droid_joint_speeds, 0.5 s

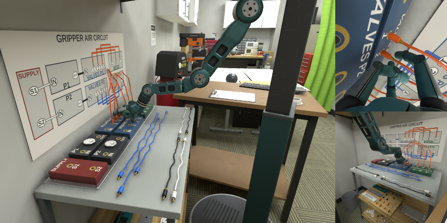R joints -26 26 56 3 -54 4, 639 272 932, 85 37 -38, 38 7 92, 27, tips 0 30 106, 16 9 152, -15 9 153. Torso joints 814. Base. Camera -162 966 1350, 52 -78 -36, -83 -56 0

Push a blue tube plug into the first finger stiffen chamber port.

[0.08, -0.18, 0.65, -0.27, -0.82, -0.50, 0.82, 0.000, 0.000, 0.000, 0.000, 0.000, 0.000, 0.000, 0.000, 0.000, 0.000, 0.000, 0.000, 0.000]
